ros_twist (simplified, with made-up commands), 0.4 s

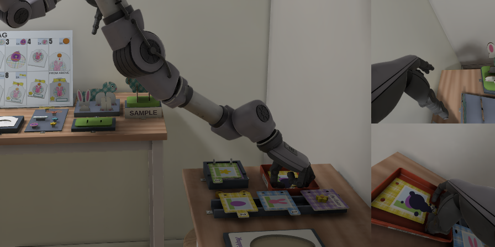R 449 -536 2, 3 3 -100, 65 -76 0, 17, tips 15 24 108, 23 67 110, 5 44 71, -11 40 63, -27 37 57. L 593 424 282, 0 0 -100, -100 0 0, 96, tips 15 12 123, 26 -105 124, 5 -106 125, -16 -106 122, -40 -102 103. Base. Camera -656 -1325 609, 65 69 -31, 73 -68 0

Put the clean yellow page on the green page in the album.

right_twist: {linear: {x: 0.002, y: -0.002, z: 0.012}, angular: {x: 0.00, y: 0.00, z: 0.00}}
right_gripper: {position: 0.017}
right_thumb: {thumb_x: 0.000, thumb_y: 0.003, thumb_z: 0.000}
right_index: {index_x: 0.000, index_y: 0.000, index_z: 0.000}
right_middle: {middle_x: 0.000, middle_y: 0.000, middle_z: 0.004}
right_ring: {ring_x: 0.000, ring_y: 0.000, ring_z: 0.004}
right_little: {little_x: 0.001, little_y: 0.000, little_z: 0.002}
left_twist: {linear: {x: 0.000, y: 0.000, z: 0.000}, angular: {x: 0.00, y: 0.00, z: 0.00}}
left_gripper: {position: 0.096}
left_thumb: {thumb_x: 0.000, thumb_y: 0.000, thumb_z: 0.000}
left_index: {index_x: 0.000, index_y: 0.000, index_z: 0.000}
left_middle: {middle_x: 0.000, middle_y: 0.000, middle_z: 0.000}
left_ring: {ring_x: 0.000, ring_y: 0.000, ring_z: 0.000}
left_little: {little_x: 0.000, little_y: 0.000, little_z: 0.000}
cmd_vel: {linear: {x: 0.000, y: 0.000}, angular: {z: 0.000}}
